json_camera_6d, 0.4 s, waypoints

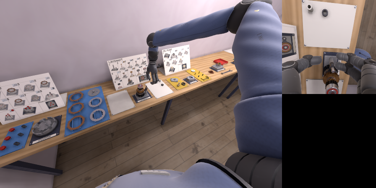R 96 -119 890, 1 73 68, 44 61 -66, 37, tips 0 -31 159, 15 29 160, -15 29 160. Camera 1479, 0 -70 -71
{"arm": {"position": [0.096, -0.119, 0.890], "rotation": [0.899, -0.304, 0.315, 0.437, 0.608, -0.662], "gripper": 0.037, "thumb": [0.000, -0.031, 0.159], "index": [0.015, 0.029, 0.160], "middle": [-0.015, 0.029, 0.160]}}

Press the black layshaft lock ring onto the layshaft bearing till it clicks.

{"arm": {"position": [0.186, -0.131, 0.964], "rotation": [0.900, -0.308, 0.310, 0.437, 0.613, -0.658], "gripper": 0.033, "thumb": [0.000, -0.028, 0.158], "index": [0.015, 0.026, 0.160], "middle": [-0.015, 0.026, 0.159]}}
